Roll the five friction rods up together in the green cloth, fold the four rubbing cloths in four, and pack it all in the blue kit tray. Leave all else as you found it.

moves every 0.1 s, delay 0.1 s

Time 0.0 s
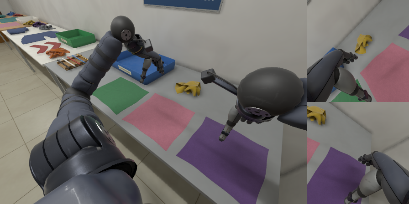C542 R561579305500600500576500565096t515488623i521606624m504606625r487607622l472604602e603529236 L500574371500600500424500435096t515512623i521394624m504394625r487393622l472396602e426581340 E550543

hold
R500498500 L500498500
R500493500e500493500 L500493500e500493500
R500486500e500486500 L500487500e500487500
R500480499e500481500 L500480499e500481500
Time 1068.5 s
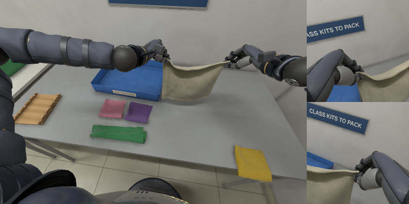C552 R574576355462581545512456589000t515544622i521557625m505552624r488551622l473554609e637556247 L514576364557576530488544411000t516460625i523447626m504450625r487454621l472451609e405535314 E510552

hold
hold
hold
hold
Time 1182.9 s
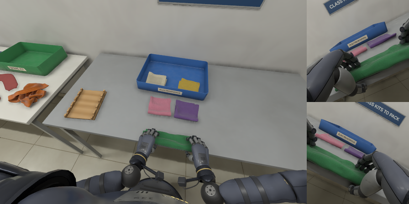C552 R544657300485583554515448584046t515517624i521577625m504579625r487577622l472577609e620596256 L504658308532584543485550415050t515485624i521421625m505420625r487420622l473419609e407624242 E510552

Rt500499500r500500499l500501500 Lm499500500r500503500l500502500
R499501499501500500500i500500501m500499500r500501500l500502500 L500502499501500500500t500494500i500503500m499502500r500506500l500505500
R499501499502500499500t500501500i500498500m500497500r500498500l501498500 L500502498502500499500t501490499i500505500m500503500
R499501498503500499500t500506500i500497500m500499500r500495500l500496500 L499502497502500499500t500499500i500501500m500501500
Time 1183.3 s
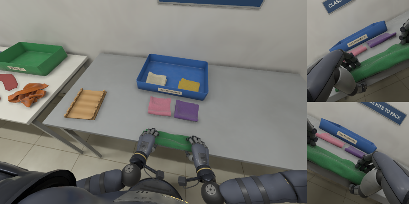C552 R544658300485583554515448584046t515516624i521577626m504578625r487577621l472579609e620597256 L504657307532584544485551415043t515481624i521424625m504421625r487423622l473423609e407624241 E510552

R499501497503500500500t500503500i500497500m500497500r500497500l500497500 L499502497503500499500t500495499i500504500m500503500r500501500l500503500
R500501497504500500500t500503500m500499500r500495500l500495500 L499502497503500499500t500494499i500504500m500503500r500501500l500503500
R500501498504500499500t501510498i500494499m500496499r500494500l500496500e497503502 L500501497503500499500t500493499r500501500e498499500
R499501497504500499500t501517496i500490498m500494499r500494500l500496500 L500501498504500500500t500493499i500504499m500503499l500503500
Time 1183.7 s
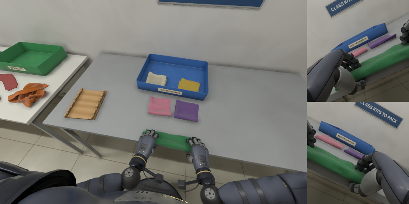C552 R543658299486579559514443581036t515523624i521573625m504576625r487574622l472573609e619598256 L503658306533581548485555418034t515475623i521428625m504424625r487424622l473426609e406624240 E510552

R499501498504500499500t501518496i500489498m500493499r500494500l500497500 L499501498504500499500t500496500i500503500m500503500l500503500
R500501498505500500500t501510498i500495499r500498499l500497500 L499501498505500499500i500502500m500503500l500503500
R500501499505500500500t500503500i500500501m500497500l500496500e498507493 L500501498505500499500i500502500m500503500r500501500l500502500
R500501500503500500500t500500501m500498500r500499500l500496500 Lt499505501i500499500m500503500r500504500l500498500
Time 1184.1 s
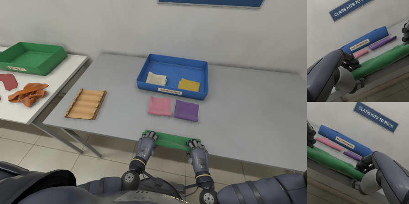C552 R543657298487575565514437576021t516531623i521564624m504570624r487571621l472569609e618601254 L503658305534577554486561422028t515472624i521431625m504427625r488425622l473430609e406624239 E510552

Rm500498500r500500501 Lm500503500
Rt500501500i500499500l500498500 Lm500504501
Rm500498501r500499500l500498500 Lm500503500r500502500
Rt499500500 L500501500m500503500
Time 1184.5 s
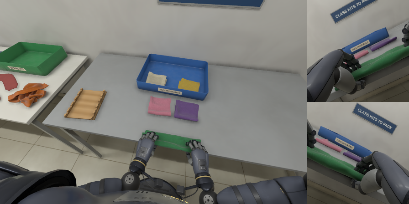C552 R543657298487575565513436576021t516530623i521565625m504569625r487571622l472566609e618601254 L503657305534576555486562423033t514477624i521430625m504428626r488428622l473427609e406624239 E510552

Rl501498500 Lm500503499
Rt500499500 Lt501500500
R500501501 Lm500503499
Rt500499500 Lr500501499
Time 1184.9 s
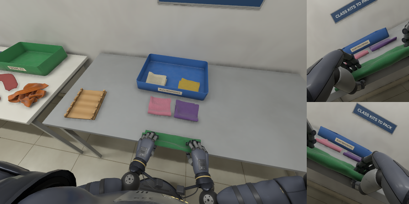C552 R543657298487575565514436576022t516529624i521565625m504568626r487571622l473564609e618601254 L503657305534576555486562423033t515477624i521430625m504429625r488429622l473427609e406624239 E510552

Ri500501500
hold
Lm500503500r500501500
Rt500499501
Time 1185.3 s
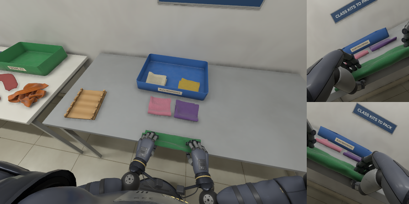C552 R543657298487575565514436576024t515528624i521566625m504568626r487571622l473564609e618601254 L503657305534576555486562423033t515477624i521430625m504429625r488429621l473427609e406624239 E510552

hold
hold
hold
R500502499502500499500 L499503499502500500500t500498500i500501500m500503499r500502500l500501500
